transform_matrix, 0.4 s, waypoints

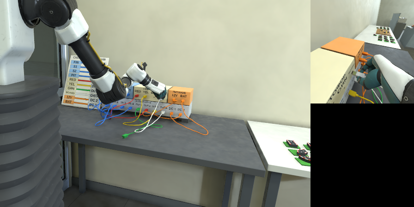R 514 -574 148, 50 -24 -83, -34 -94 7, 3, tips 16 34 124, 16 59 125, 7 45 62, -10 43 56, -22 42 51. Base. Camera -703 -421 395, 97 -10 -23, -9 -99 6
matrix: 0.796 -0.341 0.500 0.514 -0.249 -0.937 -0.244 -0.574 0.552 0.069 -0.831 0.148; gripper: 0.003; thumb: 0.016 0.034 0.124; index: 0.016 0.059 0.125; middle: 0.007 0.045 0.062; ring: -0.010 0.043 0.056; little: -0.022 0.042 0.051
base: 0.000 0.000 0.000

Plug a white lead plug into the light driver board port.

matrix: 0.803 -0.313 0.507 0.506 -0.227 -0.948 -0.225 -0.570 0.551 0.065 -0.832 0.148; gripper: 0.000; thumb: 0.018 0.045 0.121; index: 0.018 0.047 0.122; middle: 0.006 0.045 0.063; ring: -0.010 0.043 0.055
